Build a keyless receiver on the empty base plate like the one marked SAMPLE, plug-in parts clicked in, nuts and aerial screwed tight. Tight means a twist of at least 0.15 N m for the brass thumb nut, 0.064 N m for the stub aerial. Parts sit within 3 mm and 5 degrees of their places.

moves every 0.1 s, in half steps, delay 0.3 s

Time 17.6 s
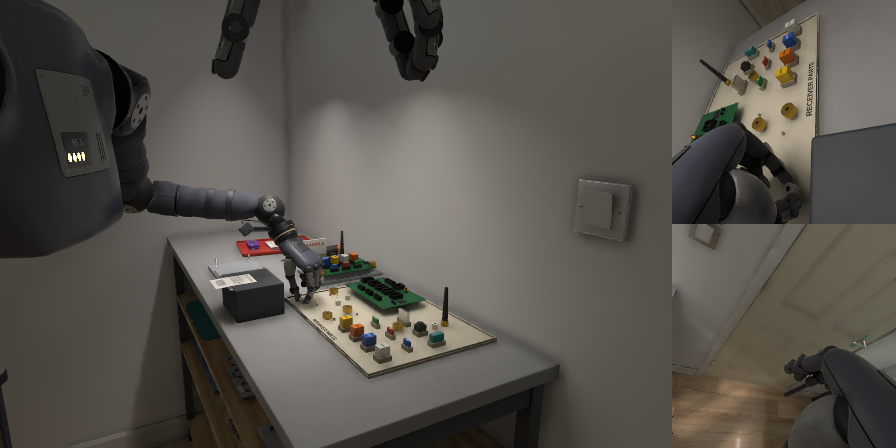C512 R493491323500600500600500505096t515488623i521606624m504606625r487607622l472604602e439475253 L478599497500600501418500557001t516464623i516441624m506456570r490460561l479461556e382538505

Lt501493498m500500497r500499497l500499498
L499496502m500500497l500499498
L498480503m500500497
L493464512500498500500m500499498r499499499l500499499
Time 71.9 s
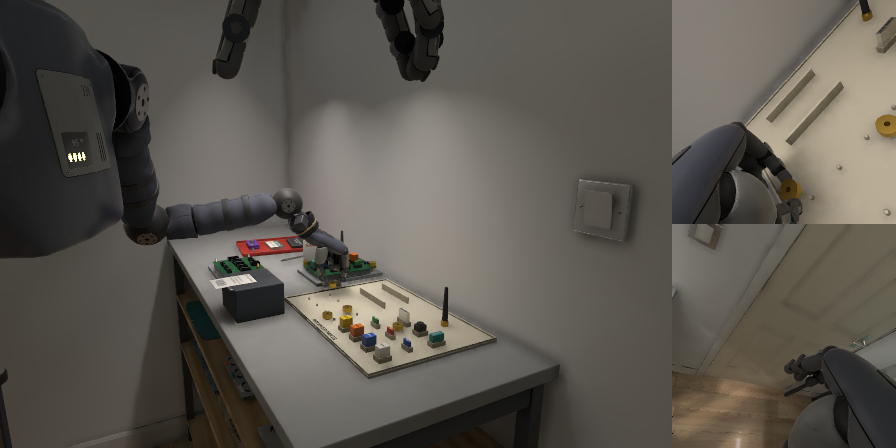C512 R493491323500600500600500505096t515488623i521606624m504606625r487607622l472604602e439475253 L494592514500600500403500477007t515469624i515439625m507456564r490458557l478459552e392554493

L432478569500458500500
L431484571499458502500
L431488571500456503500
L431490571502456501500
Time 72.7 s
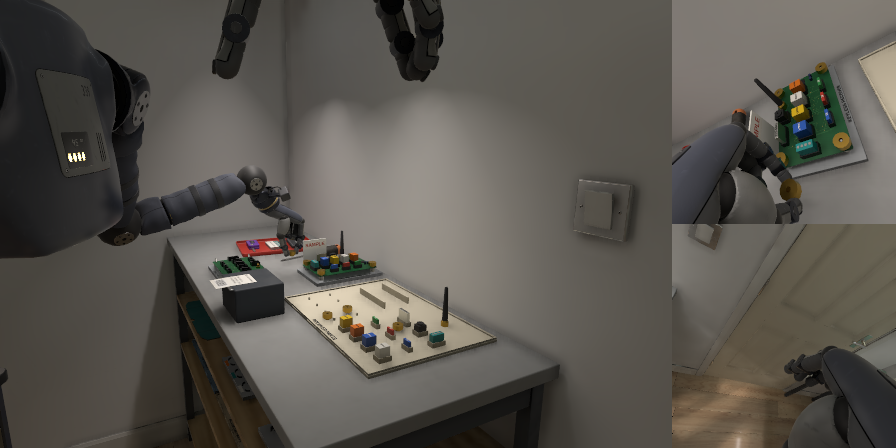C512 R493491323500600500600500505096t515488623i521606624m504606625r487607622l472604602e439475253 L466583541501600500432500427007t515469624i515439625m507455563r490458556l478459551e380553489

L431504571500456503500
L431508571502458501500
L431514571502458501500
L435518566502460501500
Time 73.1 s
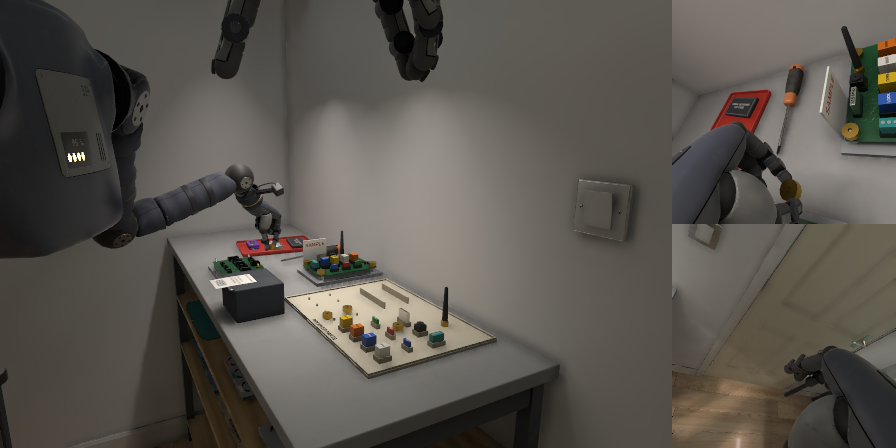C512 R493491323500600500600500505096t515488623i521606624m504606625r487607622l472604602e439475253 L449583558500600499464499407007t515469624i515439625m507455563r490458556l478459551e379554487

L453524549502468501500
L469526531502480501500
L485516516502490501500
Lt504485496r500499499
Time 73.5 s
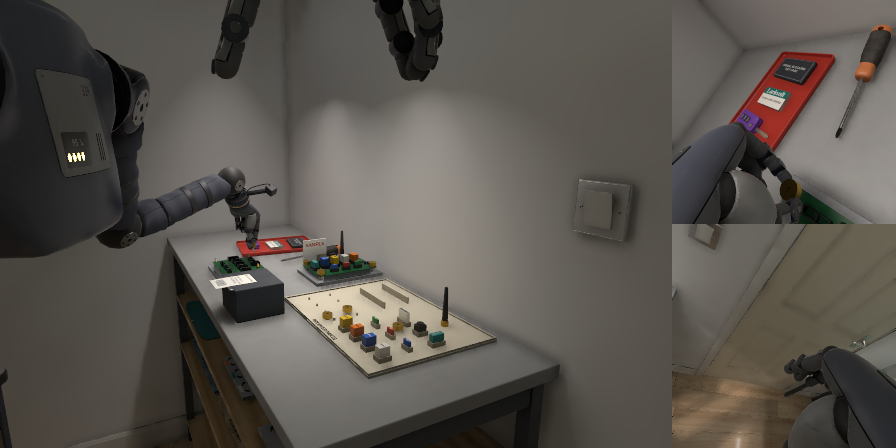C512 R493491323500600500600500505096t515488623i521606624m504606625r487607622l472604602e439475253 L435587572500600500492500400007t515469624i515439625m507455563r490458556l478459551e381555487

hold
hold
hold
hold
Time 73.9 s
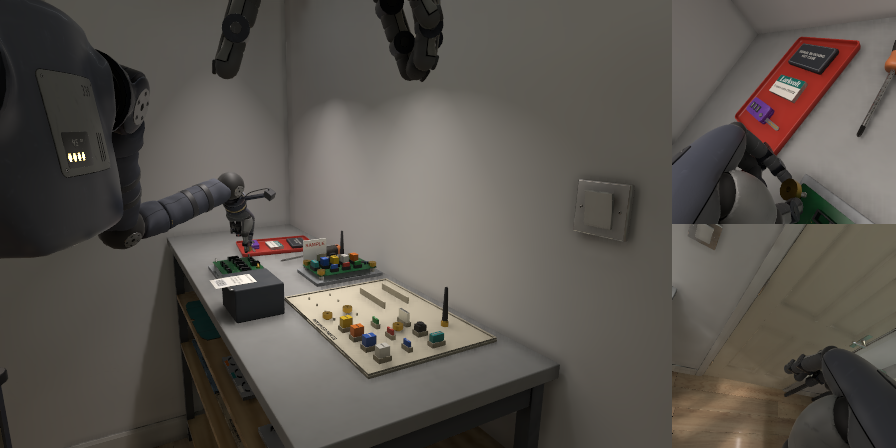C512 R493491323500600500600500505096t515488623i521606624m504606625r487607622l472604602e439475253 L433589574500600500497500400007t516469624i515438625m507455563r490457556l478459551e382555487

L498504499t501486495
L498510499500502500500
L498512499
L498512499
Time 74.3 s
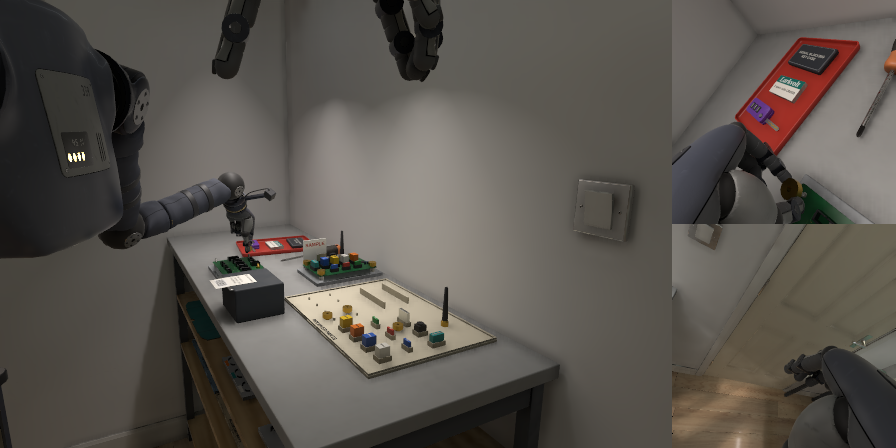C512 R493491323500600500600500505096t515488623i521606624m504606625r487607622l472604602e439475253 L433590574500600500497500400007t517469624i515438625m507455563r490457556l478459551e382555487

L500512500
L500510500
L500510500
hold
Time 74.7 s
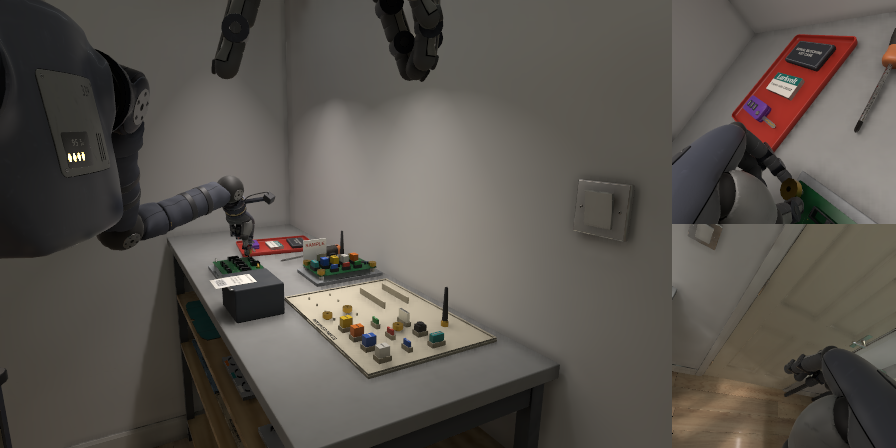C512 R493491323500600500600500505096t515488623i521606624m504606625r487607622l472604602e439475253 L433592574500600500496500400007t516469624i515438625m507455563r490457556l478459551e382555487

hold
hold
L500500500498538499500
L500500500498576499500t500487496i502513496
L500500500500588500500
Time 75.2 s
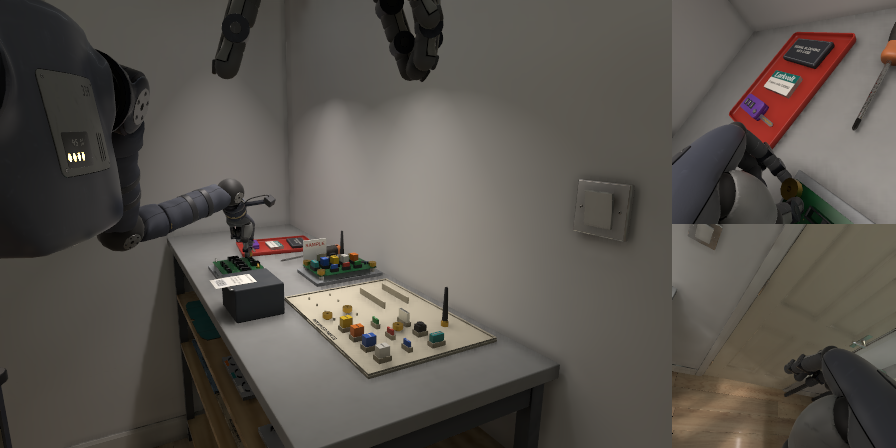C512 R493491323500600500600500505096t515488623i521606624m504606625r487607622l472604602e439475253 L433594574500600500496500400007t516469624i515438625m507455563r490457556l478459551e382556486

L500500500500588500500t500488497i502513496
L500500500500590497500i502513496
L500500500500590497500t500489497
L500500500500590500500i502512496
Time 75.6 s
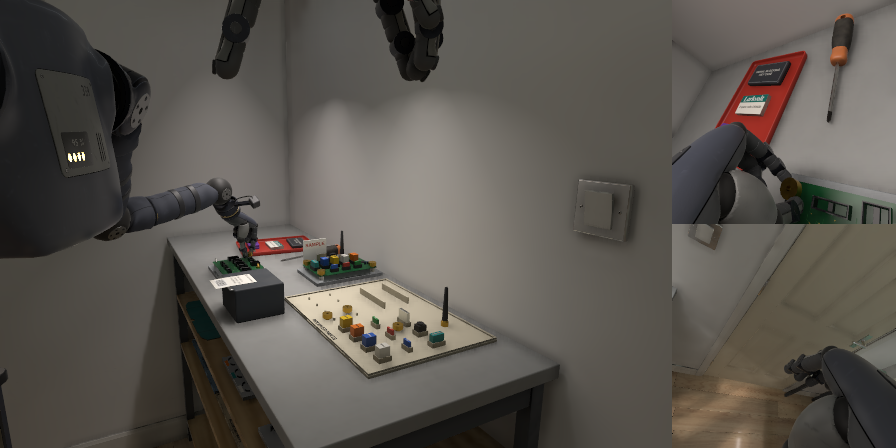C512 R493491323500600500600500505096t515488623i521606624m504606625r487607622l472604602e439475253 L433594574499600500446499416007t516468624i515438625m507455563r490457556l478459551e370546492

L500502500500590500500
L500502500498590499500
L500500500498584499500t501492498i502509498
L500498500501552498500t500497499i500503499
